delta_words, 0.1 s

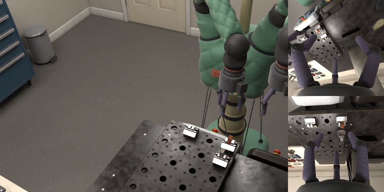R 214 841 853, -9 98 -14, 100 9 -3, 72. L 336 726 728, 0 100 0, 85 0 -52, 102. Camera 1024, -7 66 75, 99 10 0

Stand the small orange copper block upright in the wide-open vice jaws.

done
